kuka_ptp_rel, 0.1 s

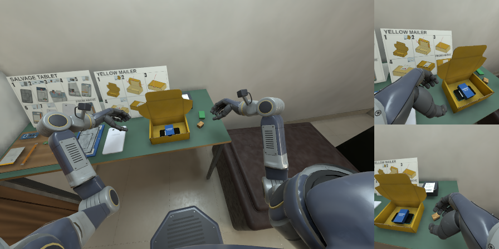R joints 58 35 -41 106 57 -83 29, 508 -224 184, 10 66 -74, 99 -15 -1, 30, tips 15 24 124, 21 69 125, 4 70 125, -13 70 121, -28 72 109. L joints 19 34 3 93 45 -96 8, 542 196 172, -2 -66 -75, -100 4 0, 58, tips 15 -10 124, 21 -83 126, 4 -82 125, -13 -83 122, -28 -84 110. Torso joints 559. Base. Camera 109 -15 616, 64 -12 -76, -18 -98 0

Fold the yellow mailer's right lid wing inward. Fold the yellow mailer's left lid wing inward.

R: PTP_REL {A1 -3.21, A2 2.89, A3 0.96, A4 -5.54, A5 1.92, A6 2.39, A7 -1.02}
R: GRIP(26.1)
R: SET_thumb({thumb_x 0.0, thumb_y -2.1, thumb_z 0.0})
R: SET_middle({middle_x 0.0, middle_y -2.2, middle_z 0.0})
L: PTP_REL {A1 -0.40, A2 2.83, A3 0.54, A4 -4.93, A5 0.77, A6 1.74, A7 -0.29}
L: GRIP(38.3)
L: SET_thumb({thumb_x 0.0, thumb_y -1.6, thumb_z 0.0})
L: SET_index({index_x 0.0, index_y 3.7, index_z 0.0})
L: SET_middle({middle_x 0.0, middle_y 2.9, middle_z 0.1})
L: SET_ring({ring_x 0.0, ring_y 2.9, ring_z 0.0})
L: SET_little({little_x -0.1, little_y 1.6, little_z -0.7})
